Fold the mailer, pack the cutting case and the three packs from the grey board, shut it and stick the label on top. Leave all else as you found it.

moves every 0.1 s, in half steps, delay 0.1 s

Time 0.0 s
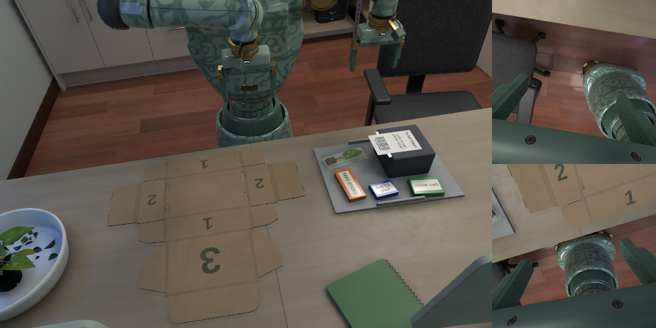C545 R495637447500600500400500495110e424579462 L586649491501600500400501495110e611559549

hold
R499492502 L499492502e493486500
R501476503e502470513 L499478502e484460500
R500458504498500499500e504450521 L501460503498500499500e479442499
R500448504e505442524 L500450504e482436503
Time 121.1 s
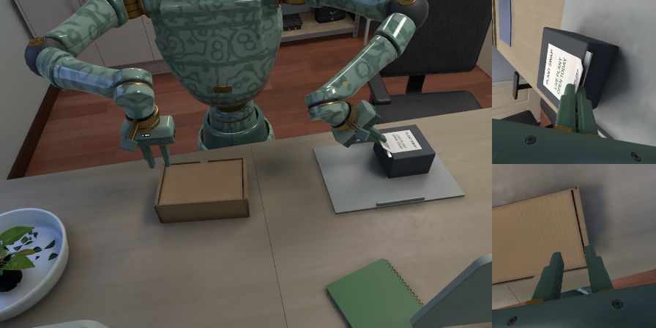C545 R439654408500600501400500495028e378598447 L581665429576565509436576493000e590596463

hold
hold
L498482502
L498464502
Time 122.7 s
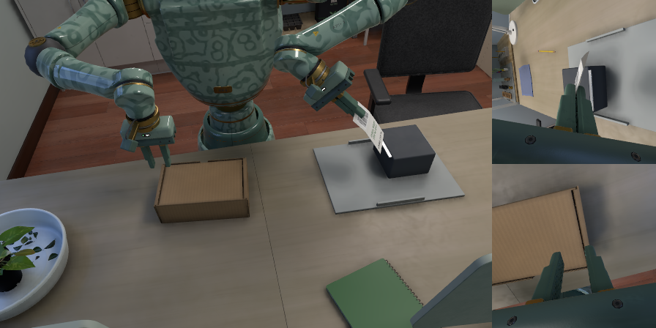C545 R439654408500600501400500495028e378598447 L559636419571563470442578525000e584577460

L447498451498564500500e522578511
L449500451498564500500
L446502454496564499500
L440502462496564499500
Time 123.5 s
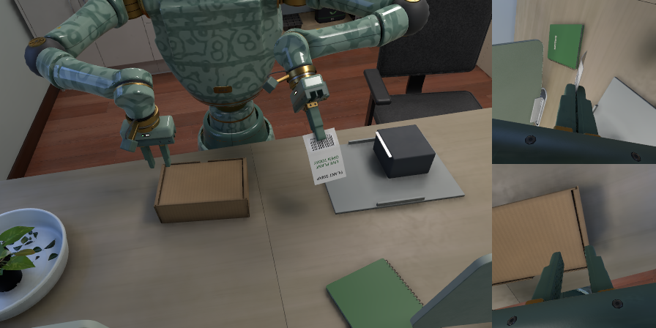C545 R439654408500600501400500495028e378598447 L533638402519561423486579560000e591599466

L428508492498564502500e516502522
L427508496498564502500e514502519
L427508498498564502500e509502514
L429508500498564502500e505498507
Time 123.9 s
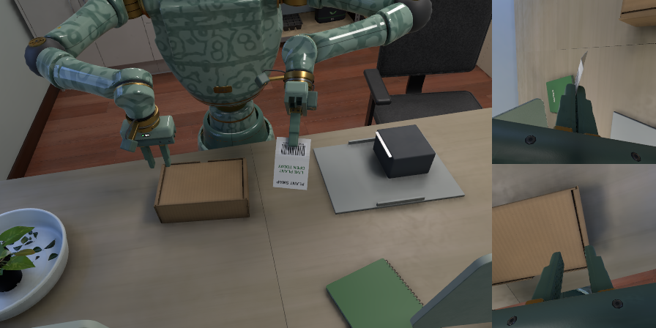C545 R439654408500600501400500495028e378598447 L518639400482561423514579559000e594599469

L428510504497564504500e500496500
L427512506497564504500
L427510506499564504500
L429510508500562502500
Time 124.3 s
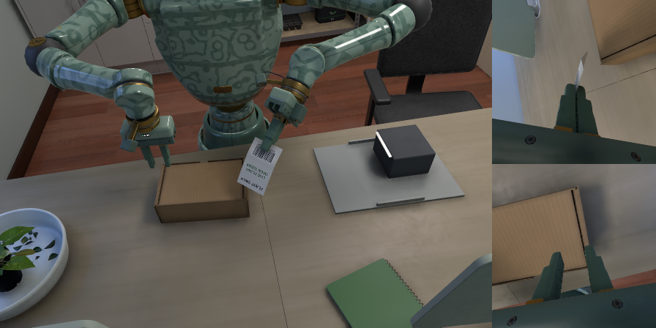C545 R439654408500600501400500495028e378598447 L502642401448560439539580545000e594598469

L435506507499556504500
L445506507499550504500
L448506504498548502500e464504464
L440508506498554502500e458552463
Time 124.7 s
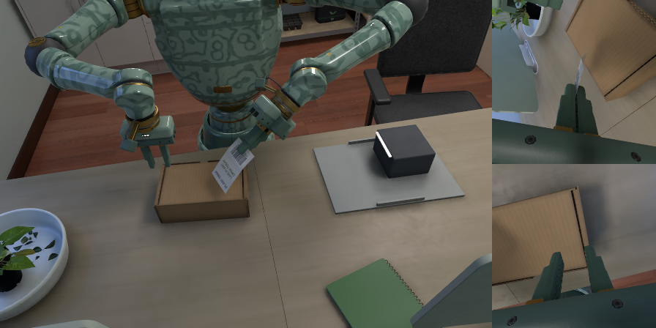C545 R439654408500600501400500495028e378598447 L489644402427559464553581526000e588591461

L430508512499556504500
L425506516499550504500
L425508518498536502500
L429510516
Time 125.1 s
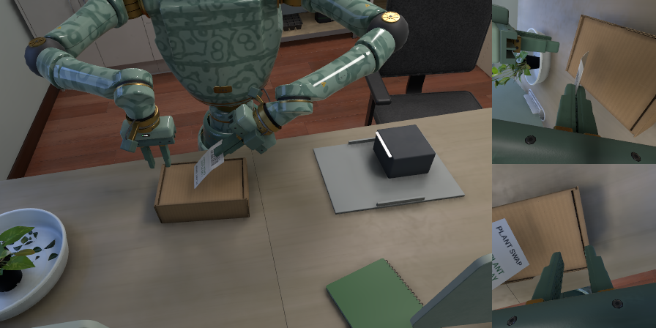C545 R439654408500600501400500495028e378598447 L473646405418558494557582505000e577603453

L446508514500504500500e465500479
L474504509e482494488
L493500503
hold
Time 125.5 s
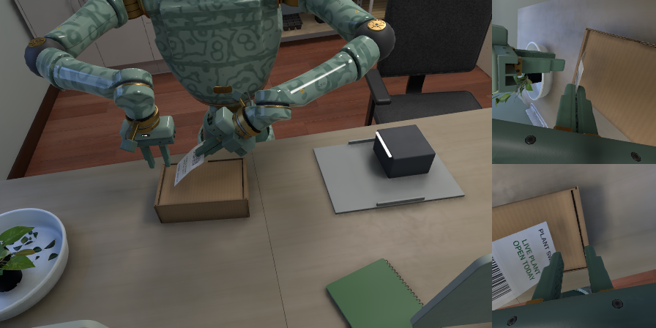C545 R439654408500600501400500495028e378598447 L464648407418558497558582502000e569604448

hold
L504520501
L508542502
L512554500
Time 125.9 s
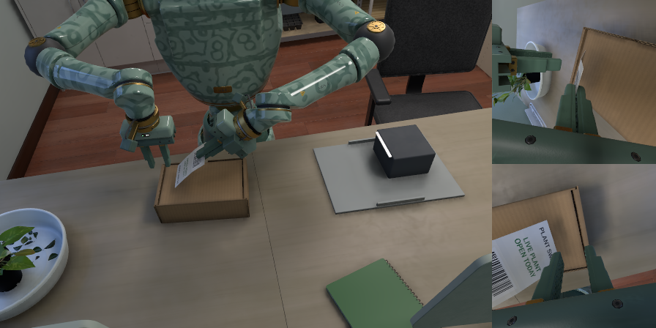C545 R439654408500600501400500495028e378598447 L465651407418558497558582502000e569605448

R506502501 L516556501
R531514500 L520550502e507532514
R555528501500502500500 L522544502e508522512
R563538500 L520536500
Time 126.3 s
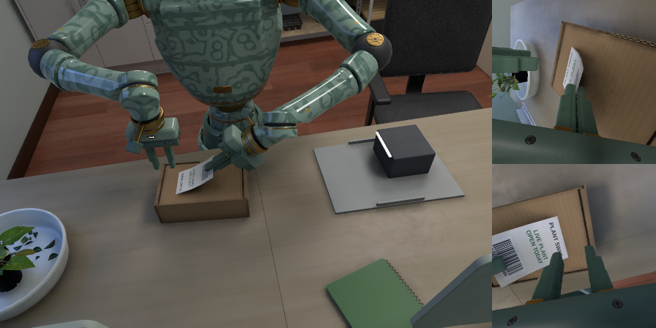C545 R444657408500600501400500495028e380599446 L468662407418558497557582502000e569613451

R553544500 L516528501
R538546502 L510514502
R526546501498500500500
R514540501
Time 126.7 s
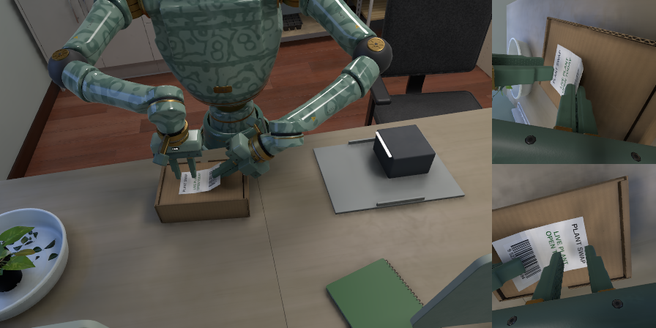C545 R454666408500600501400500496028e390605443 L471667407418558497557582502000e570617452

R506532501 L500498500
R502518500
hold
hold
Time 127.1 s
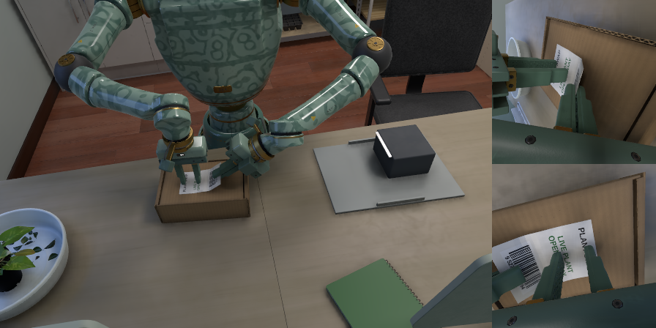C545 R455670408500600500400500496027e392608443 L471668407419558497558581502000e570617453

L500496500502500502515
hold
hold
R498510502
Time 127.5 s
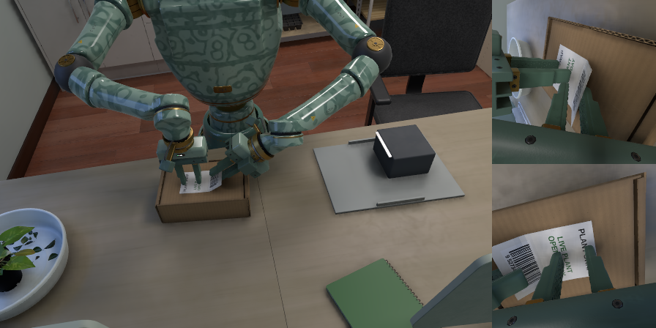C545 R456671408501600500400501496028e392608443 L471667407418557497557582502015e570617452

L504498501
L508494500
L518488502
L530482504
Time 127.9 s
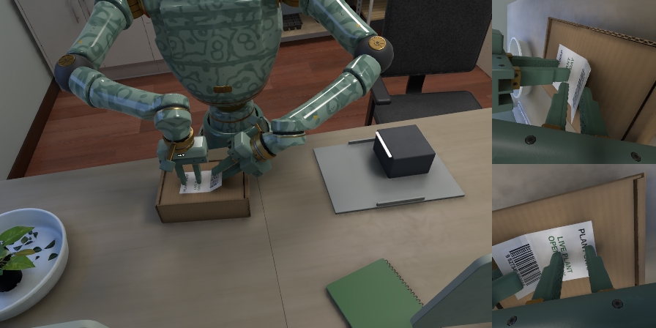C545 R456671408500600500400500496028e392608443 L473666407418557497557582502015e571616453

L542478506
L553474511500500500500e544478525
R498500502 L566468517500500498500e551468531
R500482502 L575462521500500492500
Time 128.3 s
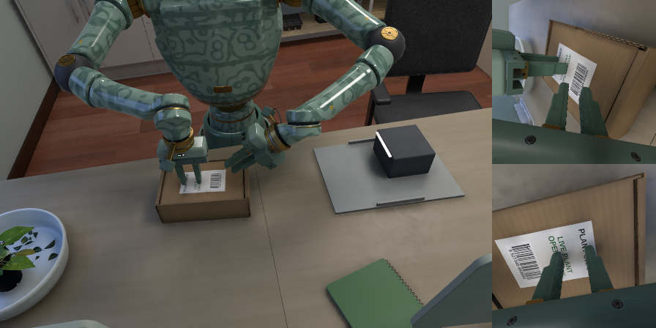C545 R456671408500600500400500496028e392608443 L483661409418557497557582503015e579613457

R512466502 L579460524501502486500
R534460503 L578460528502502480500
R549478502 L574464529500502478500
R553506502 L566470526500500478500
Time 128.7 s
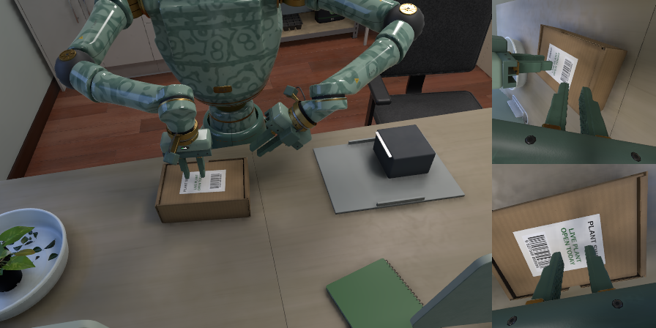C545 R460665408500600500400500496028e395605442 L499653414425566497566575503015e590604465

R540526504 L557474522502500480500
R520534502 L547476518501502484500e516468520
R506530501 L534484513502502488500
R500518500 L517492507
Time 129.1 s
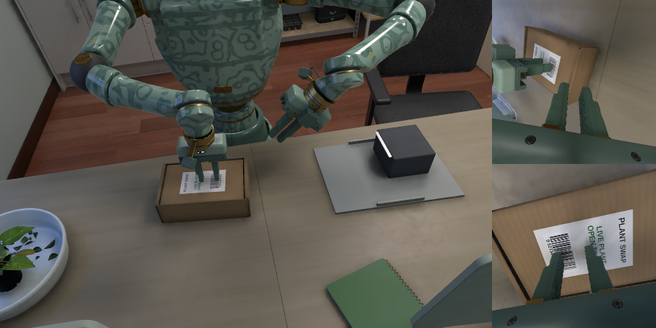C545 R467670408500600501400500496028e403607441 L511647418434575497575566503015e596597472

R500510500 L504498503500500498500
hold
R496494501
R489466502
